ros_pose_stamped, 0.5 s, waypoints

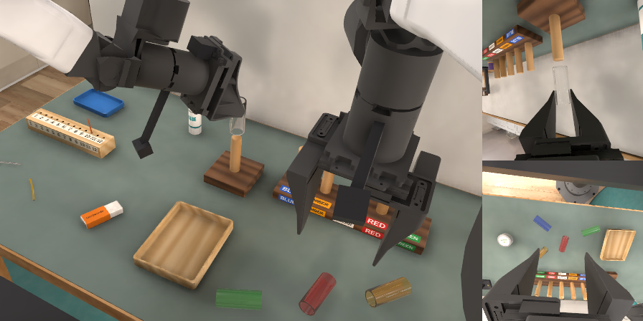R 298 -149 202, -1 2 -100, 0 100 2, 75. L 523 85 147, 79 -46 -41, 51 86 1, 25. Camera -21 -184 546, 70 32 -64, 46 -89 5
right_pose: {position: {x: 0.2977, y: -0.1493, z: 0.2024}, orientation: {x: 0.002, y: -1.000, z: -0.009, w: 0.004}}
right_gripper: {position: 0.0750}
left_pose: {position: {x: 0.5227, y: 0.0855, z: 0.1465}, orientation: {x: 0.225, y: 0.808, z: -0.137, w: 0.526}}
left_gripper: {position: 0.0246}

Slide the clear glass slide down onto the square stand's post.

right_pose: {position: {x: 0.2978, y: -0.1492, z: 0.2024}, orientation: {x: 0.002, y: -1.000, z: -0.009, w: 0.004}}
left_pose: {position: {x: 0.5215, y: 0.0852, z: 0.1193}, orientation: {x: 0.227, y: 0.814, z: -0.138, w: 0.516}}
left_gripper: {position: 0.0220}
